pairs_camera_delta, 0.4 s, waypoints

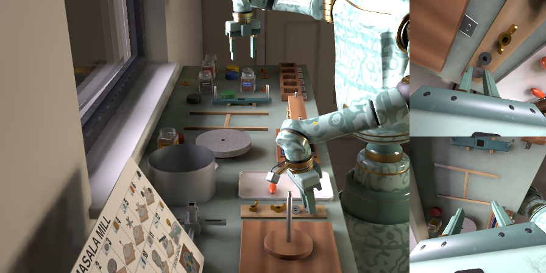R 135 -285 1958, 4 92 39, 96 -15 25, 62. L 271 179 1441, 26 86 44, -24 -39 89, 24. Base. Camera 774, -4 -92 -40

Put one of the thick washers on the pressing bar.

R: position x=+0 y=+0 z=+0 | L: position x=-2 y=-48 z=-21 grip=-10 | base forward=+0 left=+0 turn_left=+0.0
